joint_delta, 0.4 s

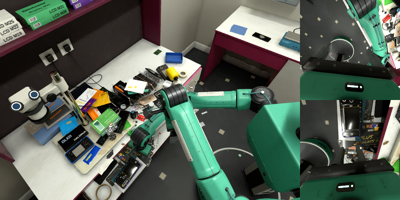R joints 72 19 -61 74 64 -102 -10, 717 -111 120, 8 3 -100, 83 -56 5, 35. L joints 111 -2 -74 65 -77 112 -108, 569 -101 424, 0 0 -100, 0 -100 0, 110. Torso joints 455. Camera 663 243 1089, -3 -60 -80, -100 9 -3

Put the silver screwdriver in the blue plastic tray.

R477641472670581487470491 L500499500499500500499500
